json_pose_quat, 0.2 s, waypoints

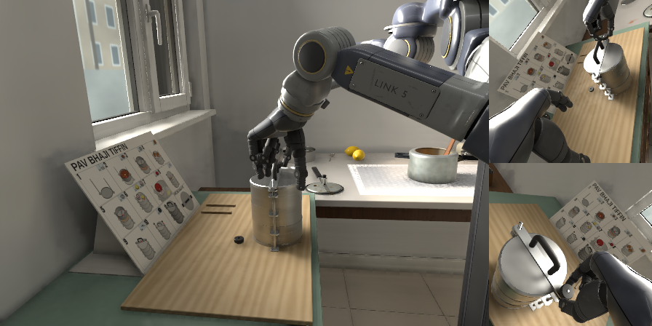R 435 -79 191, 3 1 -100, 91 41 3, 11, tips 15 28 125, 16 62 126, 7 45 70, -10 42 61, -22 41 56. L 401 234 247, 0 0 -100, -71 70 0, 84, tips 15 3 124, 23 -96 125, 7 -97 126, -10 -40 66, -21 -39 60. Base. Camera 354 830 429, 18 -95 -25, -98 -18 -5
{"right": {"position": [0.435, -0.079, 0.191], "rotation": [0.009, 0.542, 0.841, 0.010], "gripper": 0.011, "thumb": [0.015, 0.028, 0.125], "index": [0.016, 0.062, 0.126], "middle": [0.007, 0.045, 0.070], "ring": [-0.010, 0.042, 0.061], "little": [-0.022, 0.041, 0.056]}, "left": {"position": [0.401, 0.234, 0.247], "rotation": [0.001, -0.386, 0.922, -0.002], "gripper": 0.084, "thumb": [0.015, 0.003, 0.124], "index": [0.023, -0.096, 0.125], "middle": [0.007, -0.097, 0.126], "ring": [-0.010, -0.040, 0.066], "little": [-0.021, -0.039, 0.060]}, "base": [0.000, 0.000, 0.000]}

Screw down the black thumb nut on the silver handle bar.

{"right": {"position": [0.434, -0.078, 0.191], "gripper": 0.013, "thumb": [0.018, 0.026, 0.125], "index": [0.015, 0.065, 0.126]}, "left": {"index": [0.024, -0.096, 0.125], "middle": [0.007, -0.096, 0.126], "ring": [-0.010, -0.040, 0.065]}}
